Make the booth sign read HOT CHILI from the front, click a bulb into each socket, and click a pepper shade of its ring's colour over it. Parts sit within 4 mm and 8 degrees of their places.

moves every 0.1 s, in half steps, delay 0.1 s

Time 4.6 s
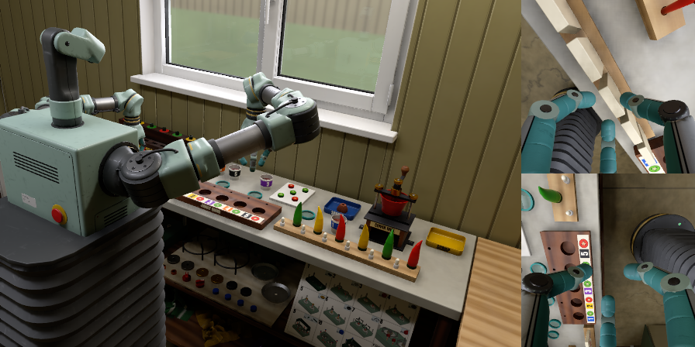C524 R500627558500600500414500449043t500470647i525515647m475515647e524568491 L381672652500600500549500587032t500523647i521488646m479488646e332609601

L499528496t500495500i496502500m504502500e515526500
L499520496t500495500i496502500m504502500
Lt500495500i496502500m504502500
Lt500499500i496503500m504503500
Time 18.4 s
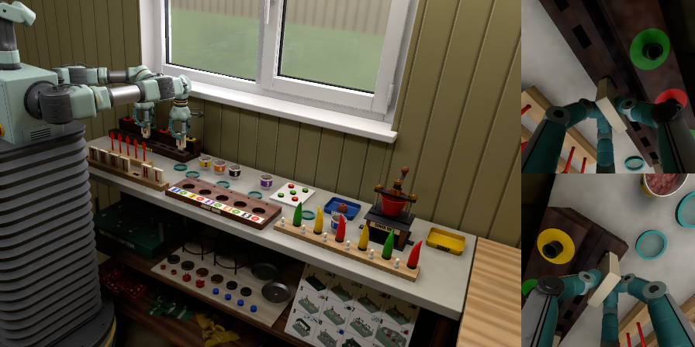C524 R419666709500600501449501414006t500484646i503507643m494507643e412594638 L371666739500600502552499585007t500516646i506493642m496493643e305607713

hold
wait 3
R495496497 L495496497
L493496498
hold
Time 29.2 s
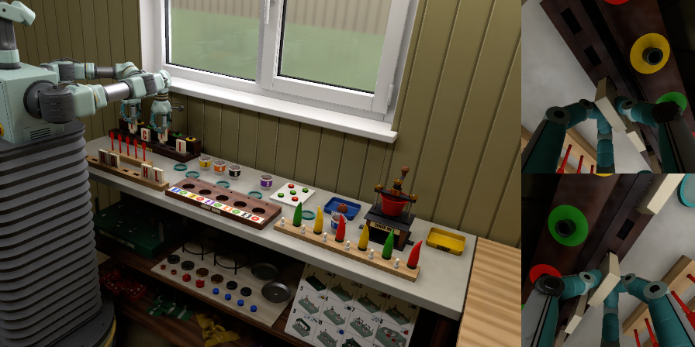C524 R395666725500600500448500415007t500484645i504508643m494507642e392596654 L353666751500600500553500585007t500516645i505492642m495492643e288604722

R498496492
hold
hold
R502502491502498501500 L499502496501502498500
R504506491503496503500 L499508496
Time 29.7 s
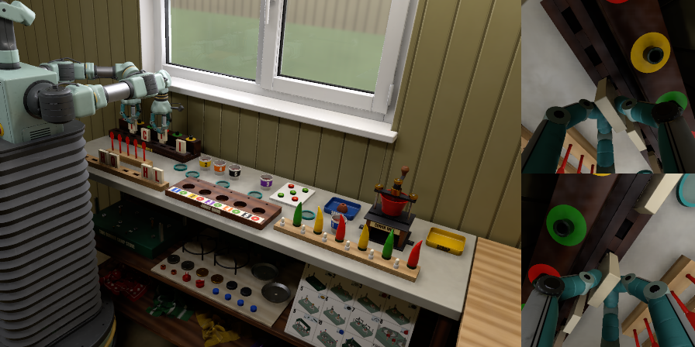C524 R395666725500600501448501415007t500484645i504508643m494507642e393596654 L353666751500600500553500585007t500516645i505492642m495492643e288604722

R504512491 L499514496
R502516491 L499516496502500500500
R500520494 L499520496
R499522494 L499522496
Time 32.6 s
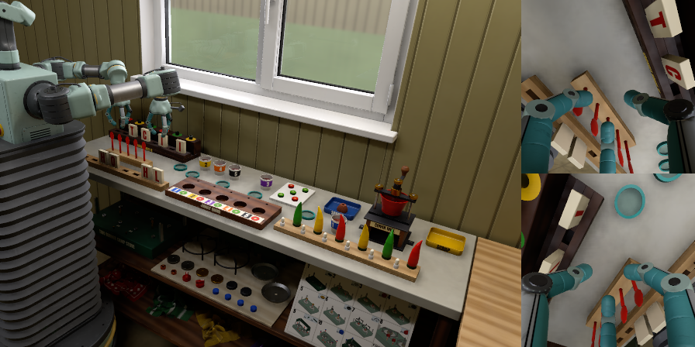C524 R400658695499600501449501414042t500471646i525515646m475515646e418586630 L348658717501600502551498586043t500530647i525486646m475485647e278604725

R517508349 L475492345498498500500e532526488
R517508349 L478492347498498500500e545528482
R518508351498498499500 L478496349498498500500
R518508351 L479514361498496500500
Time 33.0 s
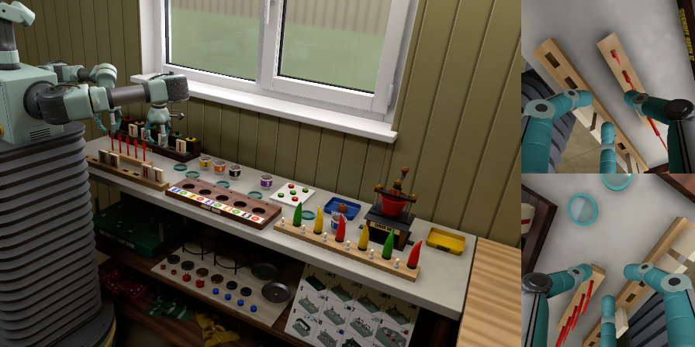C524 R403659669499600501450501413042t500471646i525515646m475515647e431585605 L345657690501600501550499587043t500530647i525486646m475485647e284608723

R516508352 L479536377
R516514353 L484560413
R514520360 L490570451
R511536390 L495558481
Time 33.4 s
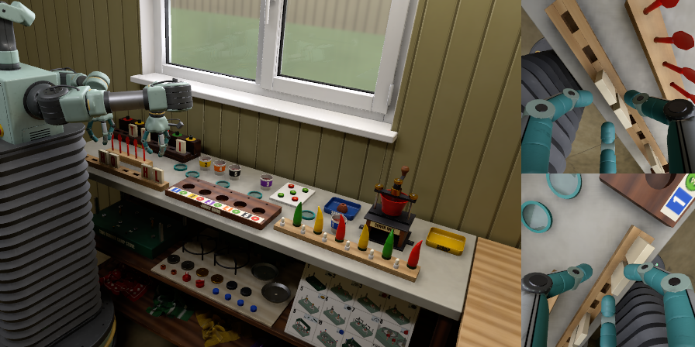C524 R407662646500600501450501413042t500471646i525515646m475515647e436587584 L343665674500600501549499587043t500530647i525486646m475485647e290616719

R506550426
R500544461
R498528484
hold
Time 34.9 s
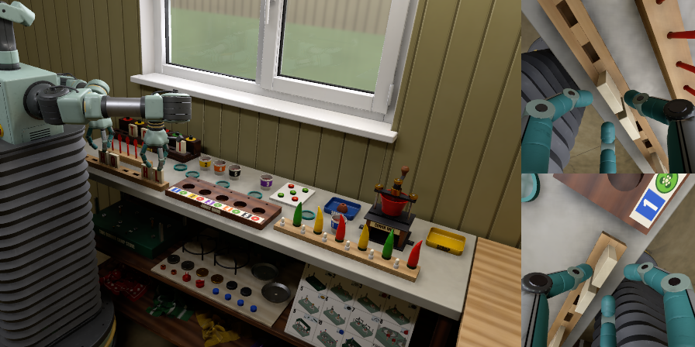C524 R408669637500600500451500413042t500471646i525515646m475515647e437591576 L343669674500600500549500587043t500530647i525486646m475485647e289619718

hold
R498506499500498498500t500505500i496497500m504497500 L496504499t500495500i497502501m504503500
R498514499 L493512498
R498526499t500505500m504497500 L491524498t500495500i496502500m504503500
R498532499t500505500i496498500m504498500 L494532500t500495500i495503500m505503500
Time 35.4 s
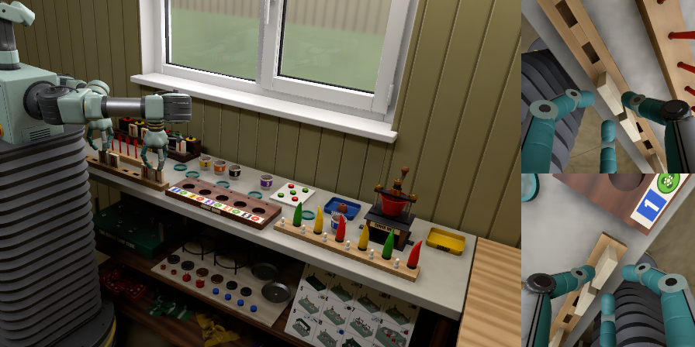C524 R408671637500600500451500413034t500475646i522512646m478512647e437592576 L342671674500600500549499587035t500525647i523487647m478487647e289620718

R498532500t500504500i496498500m504498500 L496534499t500495500i495503500m505503500
R498530499t500505500i496498500m504498500 L498530499t500495500i495503500m505503500
R498520499t500505500i496498500m504497500 L498520499500500500500t500495500i495503500m505503500
Rt500505500i496498500m504497500 Lt500495500i495503500m505503500
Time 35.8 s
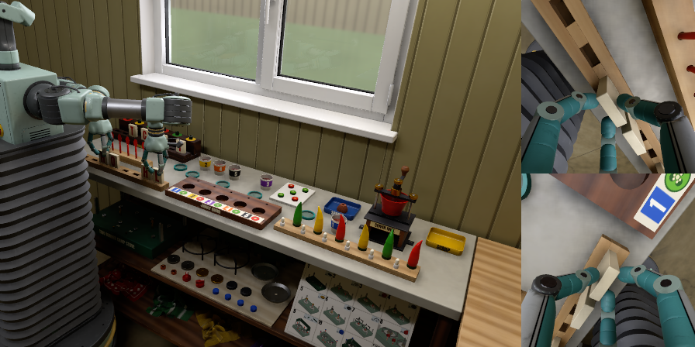C524 R408676637500600500451500413023t500481647i517510647m483510647e437595577 L342676674500600500549500587022t500519647i517490647m483491647e288624718

Rt500499500i496497500m504497500 L496504501t500499500i495503500m505503500
Rt500499500i496497500m500500499 Li495503499m500500499
Ri496497500m499500500 Lt500500499i494504499m499500499
R498500500i495497500 L498500499i494504499
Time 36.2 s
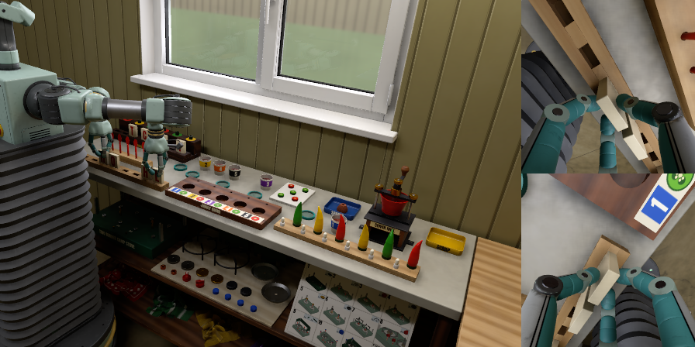C524 R408677637500600500451500413020t500480647i514508647m485509646e437595577 L342677674500600500549500587018t500520647i512492647m486491647e287624718

Rt500508497i492495495m509495496 Lt500498499i499501499m500501500
R496494501t500522488i477486482m526485483 L498494499t500484493i485510490m517510491
R496468499t500532479i467479468m536479468e499480502 L498468499t500471483i471518474m531518476
R496434499t500535475i470478468m530479470e498462499 L498436499t500464475i464524462m537522464
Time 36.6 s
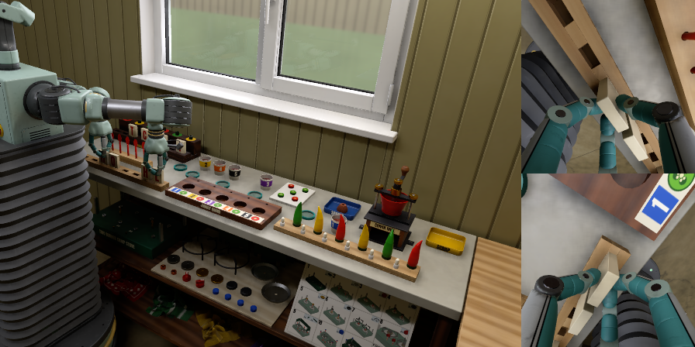C524 R408677637500600500451500413007t500482646i505507643m494507643e437596577 L342677674500600500549500587009t500518647i506493645m492493644e287624717

R497396503t500534477i470479468m530479469 L498398499i470523467m529521471
R495376512t500533478 L498372499500500500500t500466476i468523465m531521468
R491388548i470478468 L498356499t500467477e523410509
R485418586t500532478 L497352503m530521468
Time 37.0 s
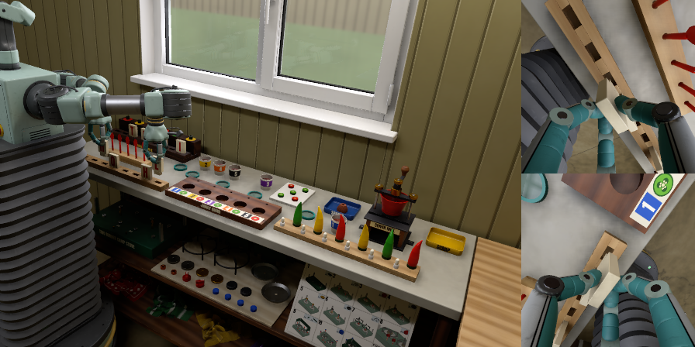C524 R408660639501600500451501413007t500484645i505507643m495507642e436586577 L342659674500600500549500587007t500516646i504493644m494493643e290612719

R481452620498502500500 L492360518i469523465
R478474640 L488378540
R475488647500504500500 L478422576
R476492649 L469466605500502500500
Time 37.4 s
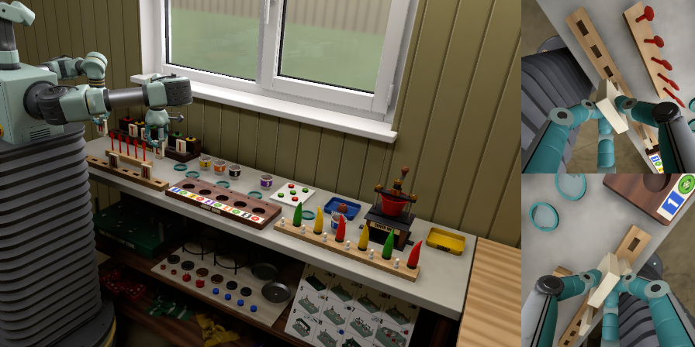C524 R405654659500600499450499413007t500484645i505507643m495507642e433582597 L341640679500600500549500587007t500516646i504493644m494493643e289598722

R476494649502504500500 L462504627
R476494649 L460520636500504500500
R478496648500504500500 L459526638
R479496646 L459528640
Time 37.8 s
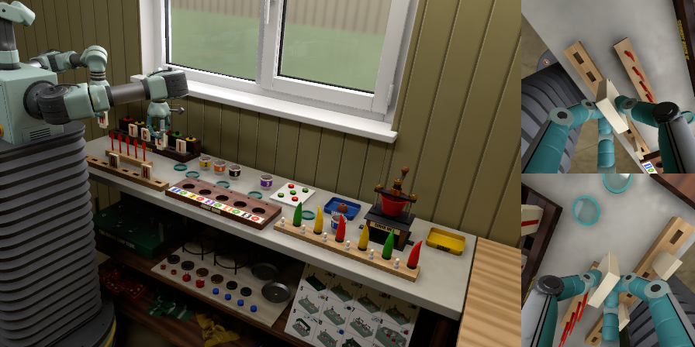C524 R402654682500600499449499414007t500484645i505507643m495507642e426583618 L336641699500600500550500586007t500516646i504493644m494493643e272596726

R485504644 L461528640500502500500
R493514636502502500500 L461530640502502500500
R512534621 L461528640
R528550600 L461528640502502500500
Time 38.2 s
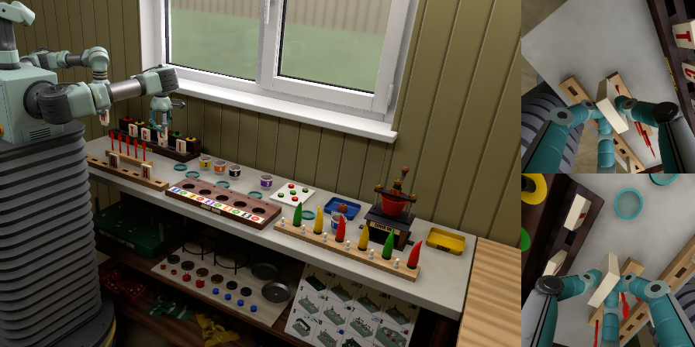C524 R400655702500600498448499415007t500484645i505507643m495507642e416584632 L330646719500600499551501586007t500516646i504493644m494493643e263596728

R539560579 L461528638
R538556560 L465528637502502500500
R528540538 L472534633502502500500e500514500
L485540628e525522500
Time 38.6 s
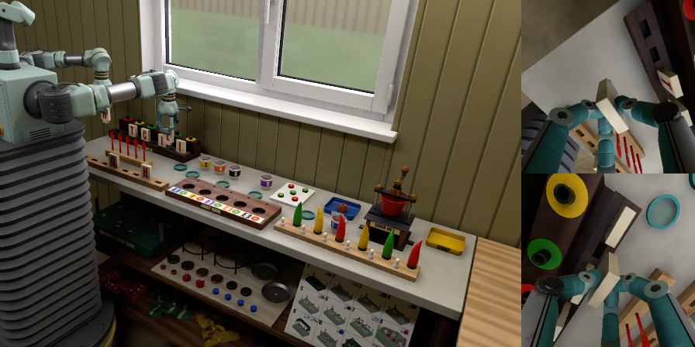C524 R405664716500600499448499415007t500484645i505507643m495507642e405592645 L324651741500600499552501585006t500516646i504493644m494493643e255597728

L504554613
L524562595502502501500
L536562576
L536556559
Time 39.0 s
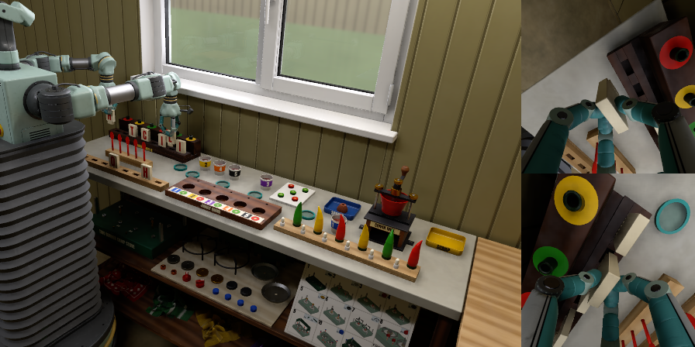C524 R406666718500600499448499415007t500484645i505507643m495507642e402595648 L325661761500600499553501585006t500516646i504493644m494493643e263601727

L526538537502500500500
L515520519
hold
hold
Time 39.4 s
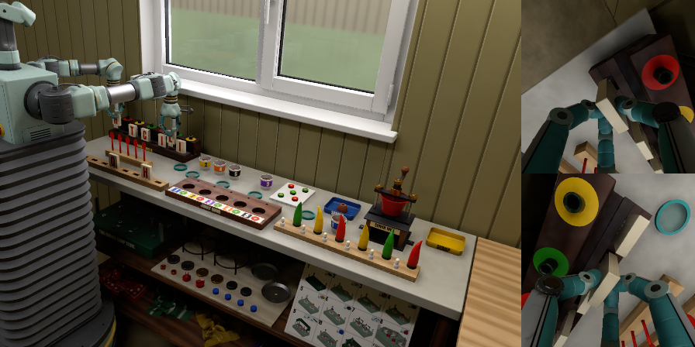C524 R406666718500600499448500415007t500484645i505507643m495507642e402595647 L329666766500600500553501585006t500516646i504493644m494493643e269604727

hold
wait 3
R500498494 L500496494
L502494491
hold
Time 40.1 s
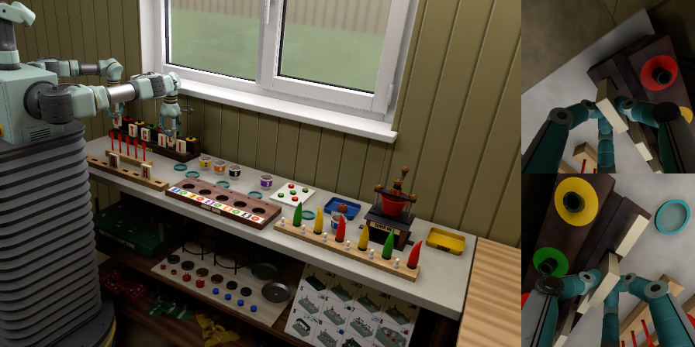C524 R406666718500600499448500415007t500484645i505507643m495507642e402595647 L329666766500600500553500585006t500516646i504493644m494493643e269604726

hold
R500498494
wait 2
R499496494
R499498494502500500500 L500500498500502500500
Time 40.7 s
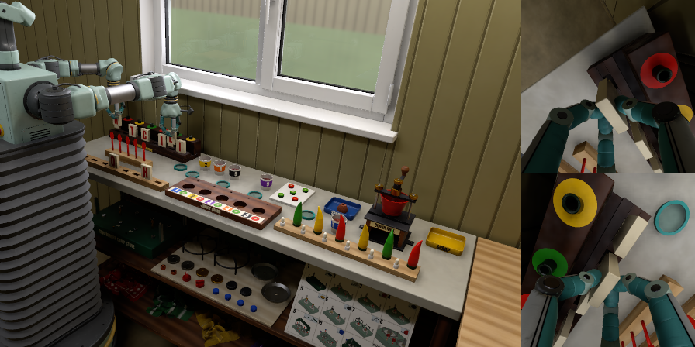C524 R407666717500600499448500415007t500484645i505507643m495507642e402595647 L329666765500600500553500585006t500516646i504493644m494493643e269604726

R500498492504502499500 L496506501501504498500
R502504491 L496512501501506498500
R502510491 L496516499
R500516494 L498518499
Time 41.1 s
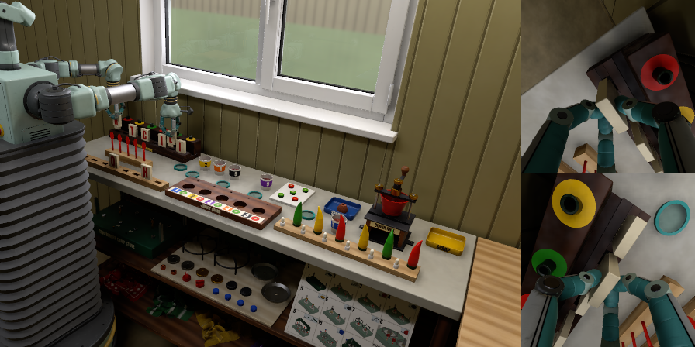C524 R407667717501600501447501415007t500484645i505507643m495507642e404595646 L329668766501600500555499584006t500516646i504493644m494493643e269605726

R499522494 L500520498
R499524494 L499522496
R499524494 L499524496
R499520496 L499520496
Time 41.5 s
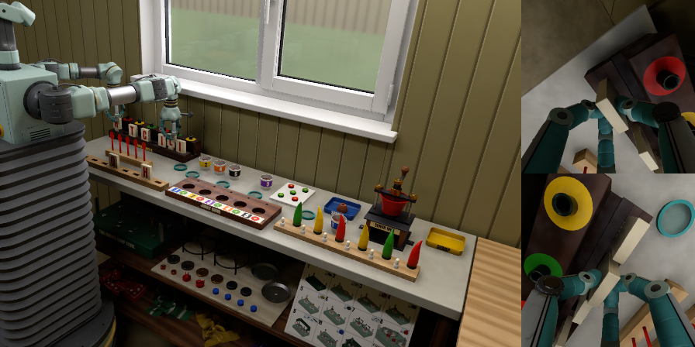C524 R407670717501600501447501415007t500484645i505507643m495507642e404597646 L329671766501600500555499583006t500516646i504493644m494493643e269607726

R499516496 L499514496
L499508496
hold
hold
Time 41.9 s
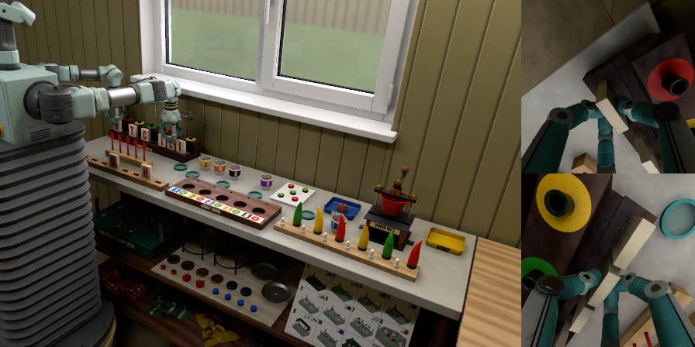C524 R407673717501600501447501415007t500484645i505507643m495507642e404599646 L329674766501600501555499583006t500516646i504493643m494493643e269609726

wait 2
Rt500527483i475481476m525482477 Lt500472483i473519474m526518476
R499496494t500511495i489492493m511492493 L499496496t500489495i488508492m511508493
R499494494t500499500i501500500m499500500 Lt500501500i501500500m499500500
R499490494t500498500i501501500m499501500 L501492496t500502500i502499500m499499500
R496474493t500498500i502501500m498501500 L500472492t500503500i502499500m498499500
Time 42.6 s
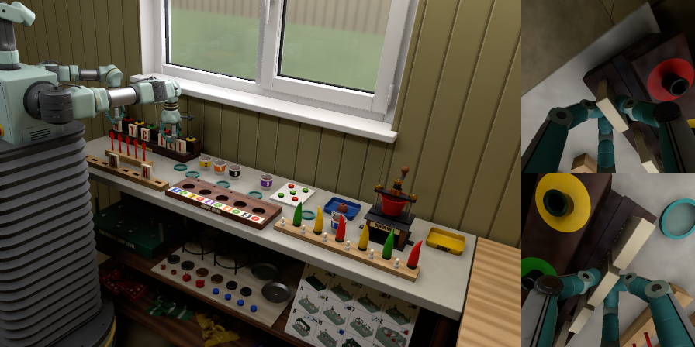C524 R407673716501600501447501415010t500481646i506508644m493508643e404599646 L329673766501600501555499583010t500519646i505492644m493492644e269609726

R492456492500498500500t500497499i503502499m497502499 L502448485500498500500t500503500i503499500m497498500
R481432482500492500500t500489500i514506502m487505502 L506420467500494500500t500511500i515494501m487494502
R471418474500488500500t500488501i515506503m485505503 L511402448500490500500i516494502m486494502
R465422470500486500500t500494501i514504503m487504503 L515396430500488500500t500506500i514495502m487496502
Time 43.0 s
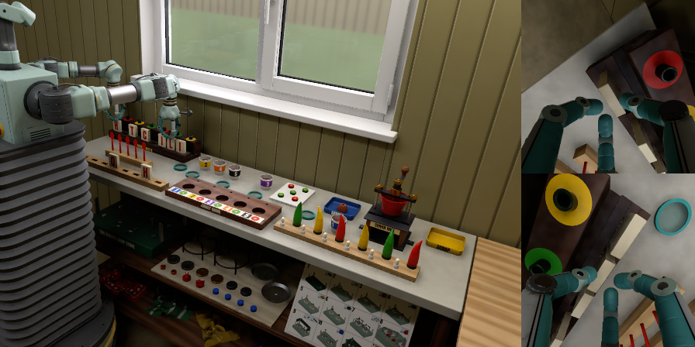C524 R405665715501600501449501414031t500471646i517513645m483512644e406593644 L330664763501600501553499585031t500529646i517488645m483487645e267603727

R468436471500486502500m492503502 L518396423500488500500i508498501
R478458479i504501501 L517410430500488500500m496499501
Ri502501500m497501501 L514428443498490500500
L509454463
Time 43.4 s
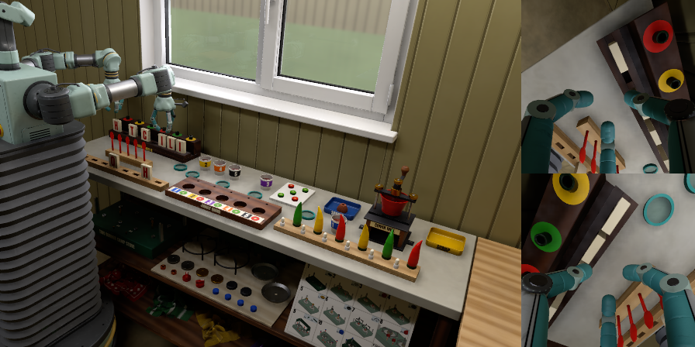C524 R401657712500600501455501411042t500470647i524515647m476515646e409587641 L332650752501600501548499588042t500530646i524486646m476485646e265595727

Ri501500500 Li501500500m499500500
hold
L499494494
hold
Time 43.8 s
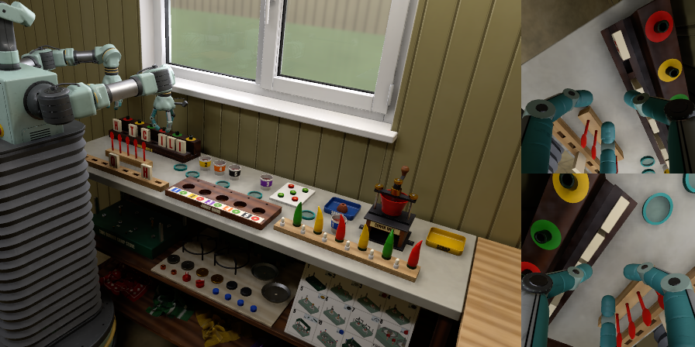C524 R401657712500600501455501411043t500470647i525515646m475515647e409587641 L333647750501600500546500589043t500530646i525486646m475485646e265594727

hold
B499500499
B491498490
B477495473
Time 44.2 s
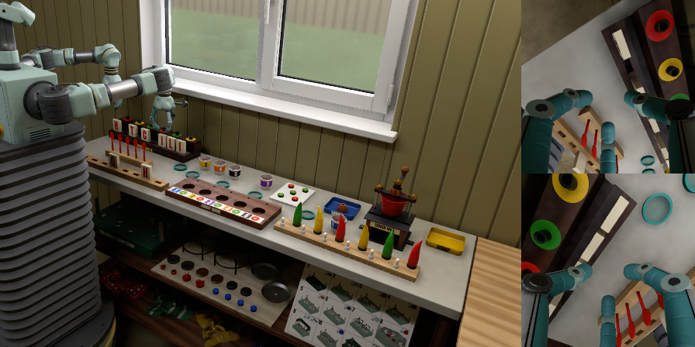C524 R401657711500600501454501411043t500470647i525515646m475515647e409587639 L334647749501600500547500588043t500530646i525486646m475485646e266594726

B461493454
R498490482502500500500 B450492441
B444491435
B446490437
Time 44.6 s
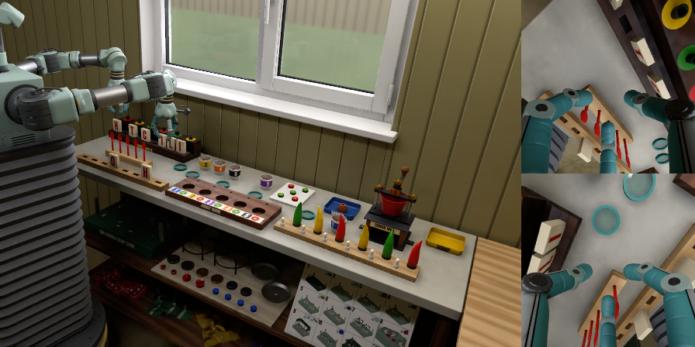C524 R408657681500600501443501418043t500470647i525515646m475515647e408586614 L346647728501600500558500581043t500530646i525486646m475485646e273593717

B455492447
B470495464
L504510516 B487498484
hold
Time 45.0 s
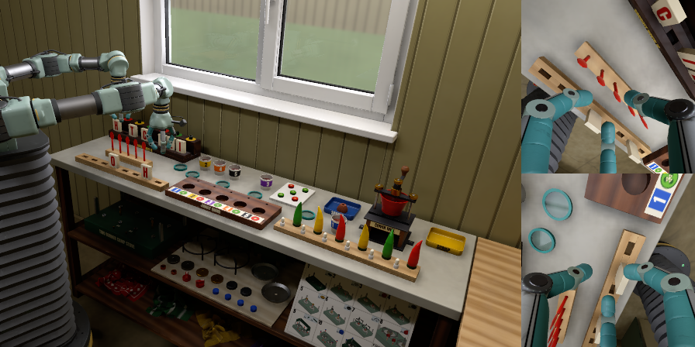C524 R410656648500600502433501426043t500470647i525515646m475515647e400587582 L355646703501600501568499573043t500530646i525486646m475485646e285594702

hold
hold
L495488487502500500500
L492486485
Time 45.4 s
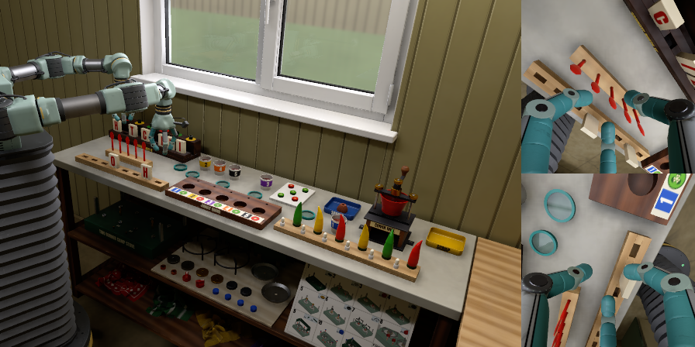C524 R412657652500600500433500426043t500470647i525515646m475515647e400587581 L356648706501600499568500573043t500530646i525486646m475485646e285594702

hold
hold
hold
hold
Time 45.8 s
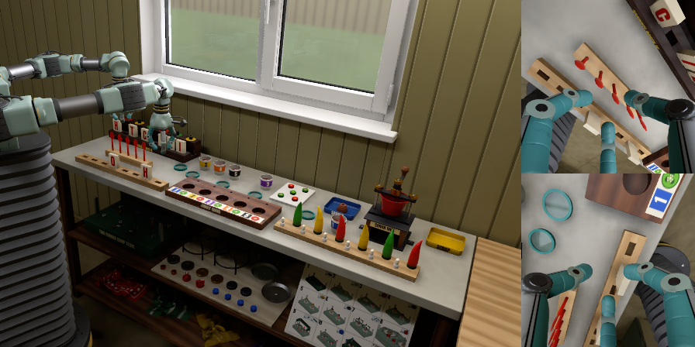C524 R411657650500600501433501426043t500470647i525515646m475515647e400587581 L356647705501600500568500573043t500530646i525486646m475485646e285594701

hold
hold
hold
R479488489500492500500 L497508472500496500500
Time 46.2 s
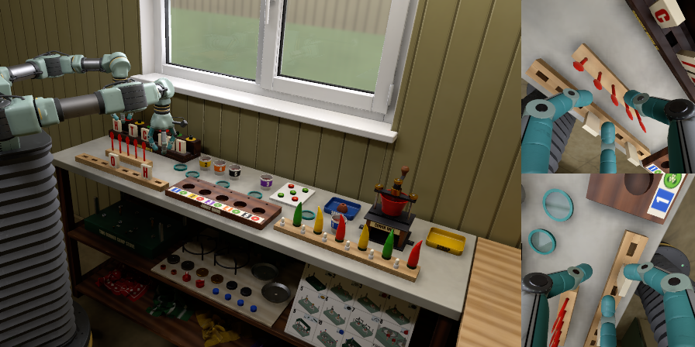C524 R411657651500600501433501426043t500470647i525515646m475515647e400587580 L356647705501600500568500573043t500530646i525486646m475485646e285594701

R458488482500484500500 L496522445500490500500
R429514473500474500500 L496540412500486500500
R411548465500468500500 L495548392500482500500
R415572466498468500500 L494554378500480500500
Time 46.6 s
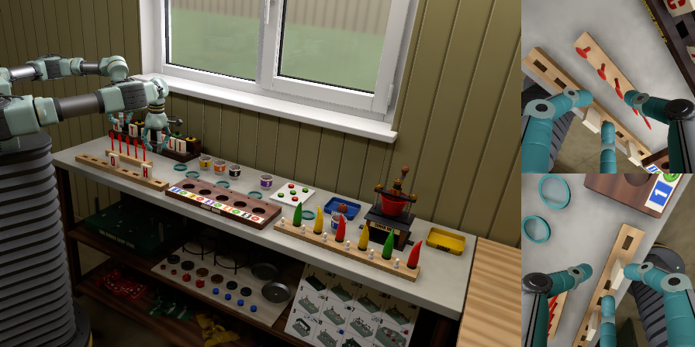C524 R403658648500600501441501419043t500470647i525515646m475515647e402587577 L356652695500600500564500577043t500530646i525486646m475485646e285598701

R433576472498474500500 L494554371500478500500
R458556482 L494556371500478500500
L494558378500478500500
L495560398500482500500
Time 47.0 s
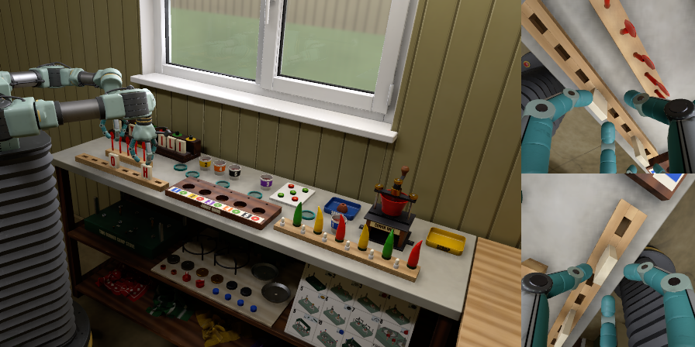C524 R394669644500600500451500413043t500470647i525515646m475515647e403592576 L355661676500600501554499584043t500530646i525486646m475485646e289607699

L493558425500486500500
L495542456
L497522478498496500500
hold
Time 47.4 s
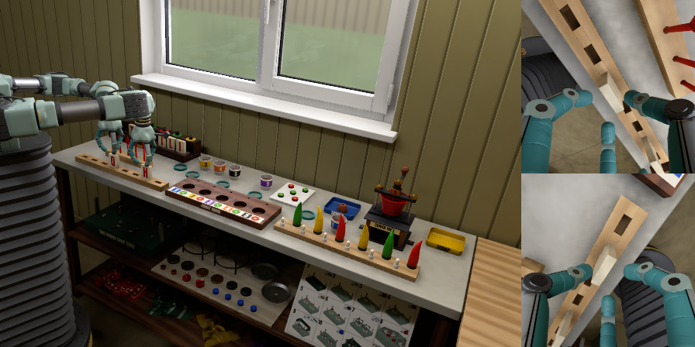C524 R394669644500600500451500413043t500470647i525515646m475515647e403592576 L355669666500600501549499587043t500530646i525486646m475485646e291613697

hold
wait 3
L498498500
hold
hold
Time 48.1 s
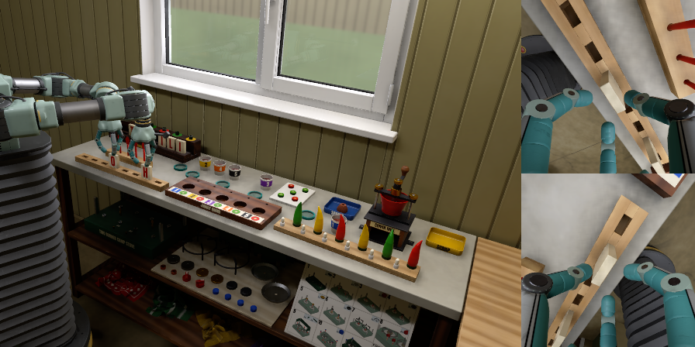C524 R394669644500600500451500413043t500470647i525515646m475515647e403592576 L355669666500600500549500587043t500530646i525486646m475485646e291614697

R501506498t500505500i496498500m504497500 L499506502t500496500i496502500m504502500
R504516499502498500500 L499516502
R504528499t500505500i496497500m505497500 L500528502t500496500i496502500
R504534499t500505500i496497500m505497500 L500532500t500496500i496502500m504502500
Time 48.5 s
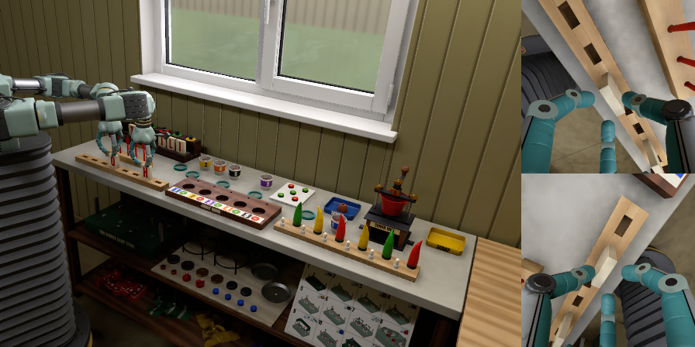C524 R394671644500600500451500413034t500475647i522513647m478512647e403594576 L355671667500600500549500587035t500526646i522487646m478487646e291615697

R501534498t500505500i496497500m505497500 L500532498t500496500i496502500m504502500
R500530498t500505500i496498500m505497500 L498528499t500496500i496502500m504502500
R498520499t500505500i496498500m505497500 L498520499t500496500i496502500m504502500
Rt500505500i496498500m505497500 L498512499t500496500i496502500m504502500
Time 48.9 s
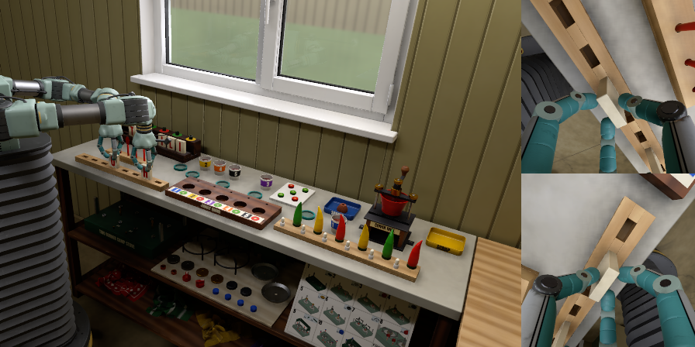C524 R395676644500600500452500412022t500481647i517510647m484509647e403597577 L355676667500600500549500587025t500521646i518490646m482489646e291618696

Rt500500499i496497500m503499500 Lt500496500i496502500m504503500
Rt500499500i495497500m500500499 Lt500496500i496503500m504503500
R499500496 Lt500501500i498501500m504503500
Ri495496500 Lt500493497i492505496m508505496
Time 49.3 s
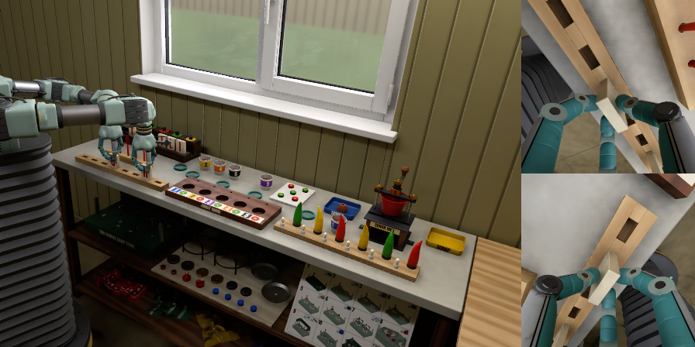C524 R395677644500600500452501412019t500480647i513508647m486509646e403597577 L355677667500600500549500587019t500519647i514491647m486491647e291619696

R500500498t500502499i499498499m500499500 L500500498t500479488i477514483m523514483
R498494499t500516492i484490489m517490490 L500494498t500468479i466521469m533520469
R500468500500502500500t500528483i470482474m531482476 L500468500t500465475i470522469m529521469
R505434503500504500500t500535476i464477463m536478465 L503434503500504500500t500466476i471521469m529521469
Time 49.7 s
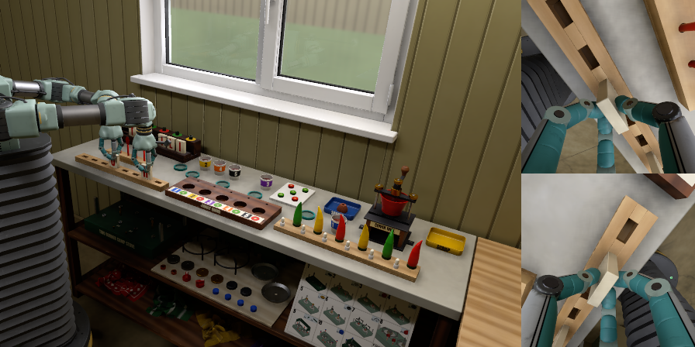C524 R395677644500600500452500413007t500482646i505507643m494507643e403597577 L355677667500600500549500587007t500516645i505493642m495493642e291618696

R521400511500514500500t500534476i471477469m528479472 L511400520500510500500t500467478i471521470
R539380523500524500500t500533477i469478466m530479469 L522380538500518500500t500468478e518418506
R556374535500534500500t500533478 L533372556500524500500e517406504
R567376543500540500500 L540370566500528500500
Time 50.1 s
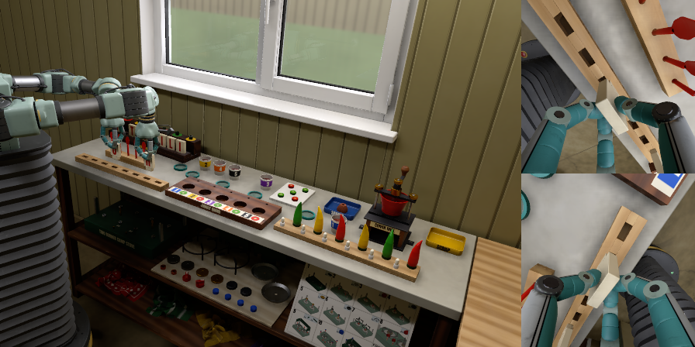C524 R400660647500600500443500418006t500483645i504507643m495507642e402588578 L358661672500600500555500583007t500516645i505492642m495492642e292607697

R564390541500538500500 L543370572500530500500
R554406534500532500500 L543374574502532500500
R534436520500522500500 L537386565502528500500
L530406552502524500500
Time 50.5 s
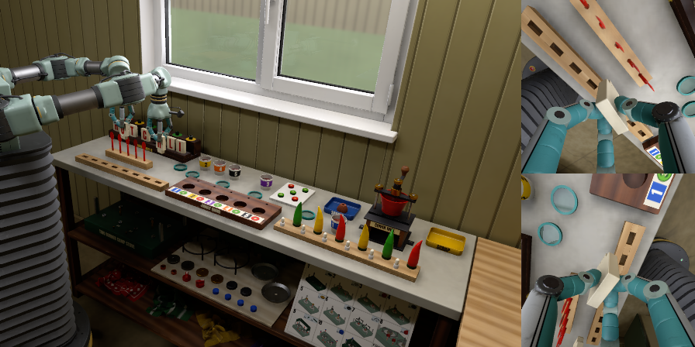C524 R409645654500600500429500430006t500483645i504507643m495507642e397580584 L365642683500600500568500573007t500516645i505492642m495492642e296591696

R506486500 L519436532502516500500
hold
L503486505
hold
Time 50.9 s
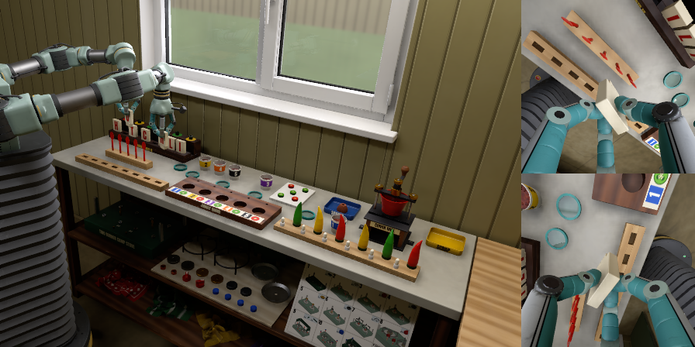C524 R410644654500600500427500432006t500483645i504507643m495507642e396580584 L367634688500600501573500568007t500516645i505492642m495492642e297584694

hold
hold
B501501501
B506506508
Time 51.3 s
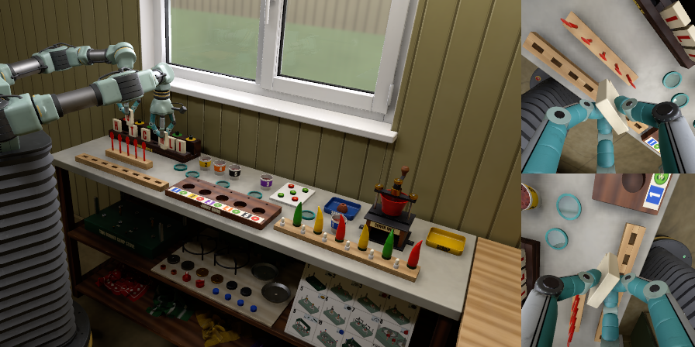C524 R410644654500600500427500431006t500483645i504507643m495507642e396580585 L367634688500600501573500568007t500516645i505492642m495492642e297584694

B515516520
L497500505 B526528535
B534538547
L492506518496500499500 B539544554
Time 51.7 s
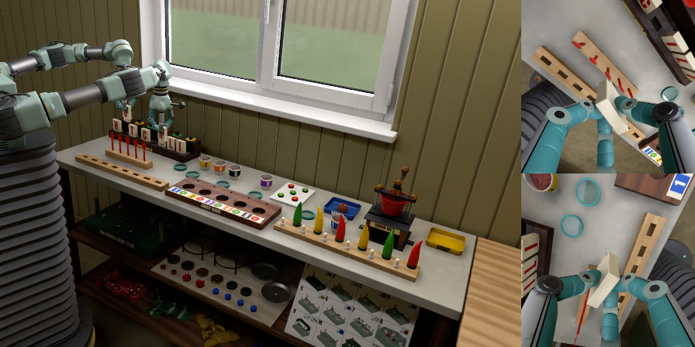C524 R405643671500600501432501427006t500483645i504507643m495507642e395580599 L360633702500600502568499573007t500516645i505492642m495492642e291584703

R494498508 B540545555
B537542552
B531535544
B522525532
